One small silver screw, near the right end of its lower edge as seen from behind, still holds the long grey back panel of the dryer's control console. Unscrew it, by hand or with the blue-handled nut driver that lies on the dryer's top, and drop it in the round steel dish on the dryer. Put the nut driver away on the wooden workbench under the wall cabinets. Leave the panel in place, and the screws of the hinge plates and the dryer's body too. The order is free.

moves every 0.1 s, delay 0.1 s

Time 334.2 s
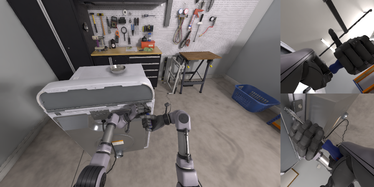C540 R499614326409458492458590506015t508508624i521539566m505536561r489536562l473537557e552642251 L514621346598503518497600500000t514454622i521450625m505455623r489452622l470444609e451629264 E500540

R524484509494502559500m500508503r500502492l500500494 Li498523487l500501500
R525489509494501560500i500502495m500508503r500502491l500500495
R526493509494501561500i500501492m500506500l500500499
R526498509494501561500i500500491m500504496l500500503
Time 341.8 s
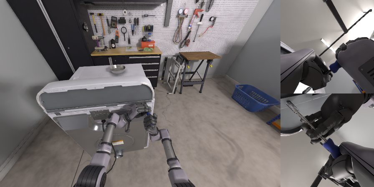C540 R522606327542409496409458499000t518559614i522541565m505538565r489535561l473536555e546641252 L514621346598503518497600500000t514453622i521449625m505454623r489452622l470445609e451629264 E500540

Rt506521480
Rt506520481i500502493l500502497
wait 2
R496490502511505481500
R486488501514504461500
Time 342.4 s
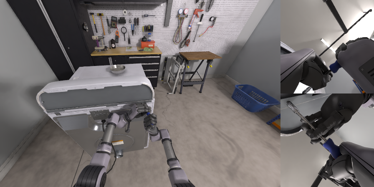C540 R522606327540409496408460499000t520564608i522541564m505539565r489535561l473538553e546642252 L514621346598503518497600500000t514453622i521449625m505454623r489452622l470445609e451629264 E500540

R483491500516504452500
R480494500516503451500 Ll500502500
R478499500516501450500 Li498523487
R479504501515501448500
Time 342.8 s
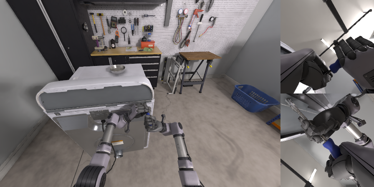C540 R511605325476404484403525497000t520563608i521539563m505537564r489534559l473538552e556643250 L514621346598503518497600500000t514454622i521450625m505454623r489452622l470445609e451629264 E500540

R481509502515501447500t506521481i500504500m500506500r500505499l501497504 Ll500503499
R482512502515500447500i501505500m500507502l501498505 Ll500504499
R484516503514498446500t506520481i501506500m500507503r500505499l500498506 Lr500505497
R487517504513498450500t506520481m500508503 Lr500506497l500503499
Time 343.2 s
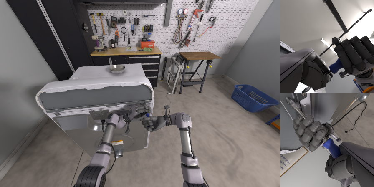C540 R502612323420446475443582503000t520564606i521540564m505538564r489536562l473536556e557641253 L514621346598503518497600500000t514454622i521450625m505455623r489453621l470444609e450630264 E500540

R492512505511498467500r500503495l500501500
R495504505508498485500i500504498r500502493l500502495 Lr500505498
R496501505506497495500 Ll500503499
Ll500503499
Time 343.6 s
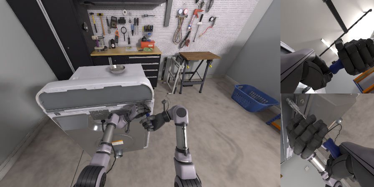C540 R499617323405480474477597508000t520565605i521540564m505538565r489535561l473536556e549636258 L514622346598503518497600500000t514454622i521450625m505455623r489453622l470443609e450629264 E500540

Rt500502502i500502499m500504498r500503496 Lr500506497l500503499
Rt493471515i500503497m500504497r500503495l500500497 Ll500503499
Rt493469515
Rt493466511m500505499l500501497 Ll500502499
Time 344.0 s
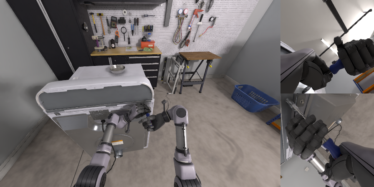C540 R499618323405480475477597509000t516550616i521539564m505537563r489534560l473536554e548637257 L514622346598503518497600500000t514454622i521450625m505455623r489453622l470443609e450629264 E500540

Rt494468505i500505499m500507502
Rt495475502i501506500m500508503l500502498
Ri501506501m500508503r500504497l500502499 Ll500501500
Ri501507502m500508504l500502500 Ll500501500
